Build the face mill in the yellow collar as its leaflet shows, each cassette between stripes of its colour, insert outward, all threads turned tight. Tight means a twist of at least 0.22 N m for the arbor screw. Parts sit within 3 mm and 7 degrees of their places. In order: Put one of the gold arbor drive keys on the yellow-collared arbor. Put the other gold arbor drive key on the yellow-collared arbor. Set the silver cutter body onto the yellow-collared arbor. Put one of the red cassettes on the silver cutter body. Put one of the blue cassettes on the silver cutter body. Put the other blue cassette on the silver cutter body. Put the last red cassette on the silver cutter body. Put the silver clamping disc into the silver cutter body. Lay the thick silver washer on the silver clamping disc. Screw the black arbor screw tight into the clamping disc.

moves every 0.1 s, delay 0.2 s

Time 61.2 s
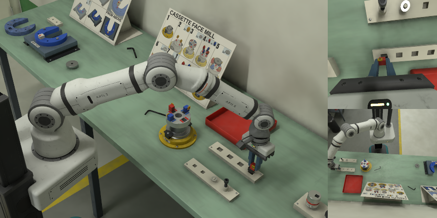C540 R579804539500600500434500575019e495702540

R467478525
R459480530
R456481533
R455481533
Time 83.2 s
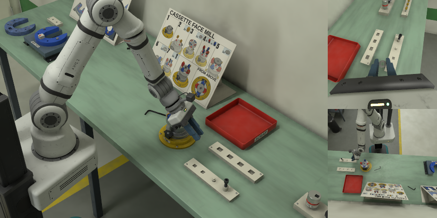C540 R527783562562575475464499407021e451658559

R475486549501485500500
R477495546501486500500
R480503542500488500500
R485510532500490501500
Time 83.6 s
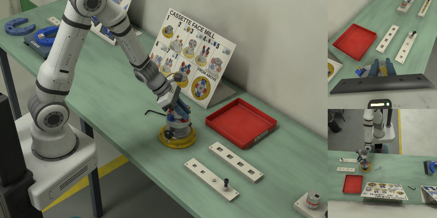C540 R518778579565575487481500402021e440653563

R489513522500493501500
R494512512
R498509505
R500505501
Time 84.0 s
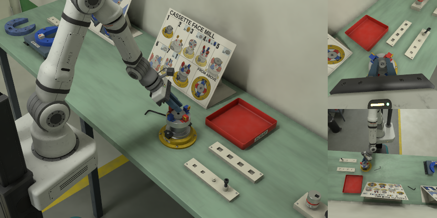C540 R513782589566575494491499400021e441655568

hold
hold
hold
hold
R501502500
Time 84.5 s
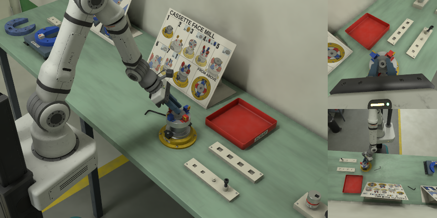C540 R513784589566575494491500400021e442656569

R502505500
R502508499
R502508499500499500500
R501506500
R500504500
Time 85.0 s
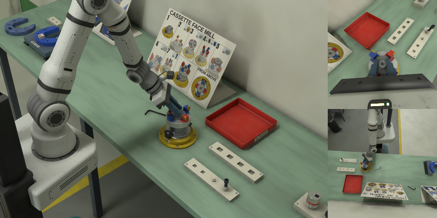C540 R514786589566575494491500400021e445657570

hold
hold
R499503500500500501510
R499503500500500501508
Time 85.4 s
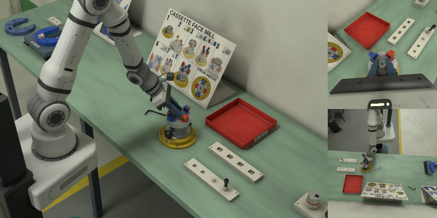C540 R514787589566574494492500400021e445658570

hold
hold
R500502499
R500500499
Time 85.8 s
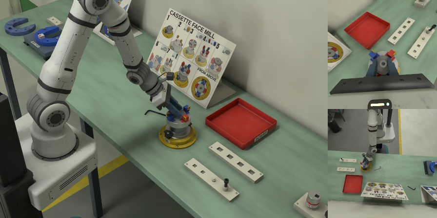C540 R514787589566575494492500400028e445658570

R500495499
R501488498
R502481495501501501500
R506479487501504503500
R511482479501506506505
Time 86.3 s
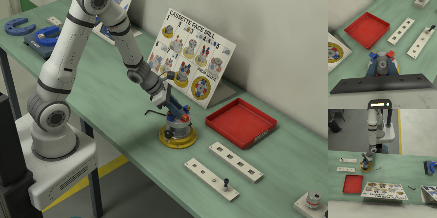C540 R514783588566575494491500400029e442655567

R516489470501508508500
R520495463501509510500
R521501460502510511500
R521504460503510511500
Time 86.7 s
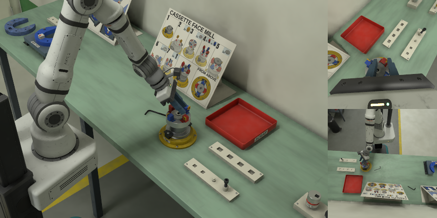C540 R520778577556582489481500402034e440653560

R520508460503511510500
R521510459503511510500
R522512458503511511500
R523512456504512512500
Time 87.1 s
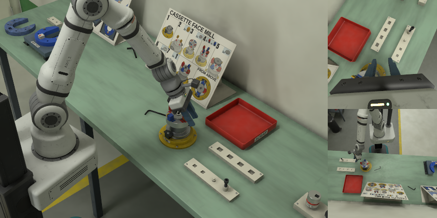C540 R527780563543589486468500405034e448655553

R524513454505513512500
R525513452506513512500
R525514451507513512500
R526514451508513512500
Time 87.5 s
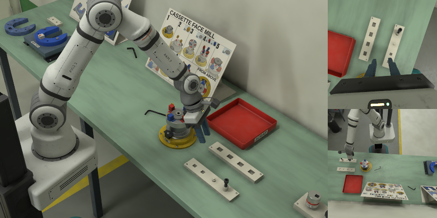C540 R538786543523597487450500413034e461662545

R525514453508513511500
R523515458507512510500
R518516467506509508500
R513515476504507505500
